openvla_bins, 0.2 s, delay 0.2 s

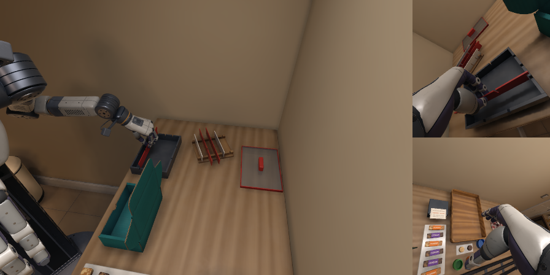R -232 109 278, 0 76 65, 75 43 -50, 96, tips 15 -12 123, 21 106 124, 4 106 125, -13 107 122, -28 104 102. L -243 27 954, 5 64 76, -100 -2 8, 0, tips 14 -40 123, 24 -52 125, 5 -54 125, -10 -43 56, -22 -42 51. Base. Camera 721, 0 -76 -65

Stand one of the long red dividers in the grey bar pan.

128 128 128 128 128 128 255 128 128 128 128 128 128 128 128 128 128 128 128 128 128 128 127 131 130 125 128 128 0 128 128 128 128 128 128 128 128 128 128 128 128 128 128 128 128 128 128
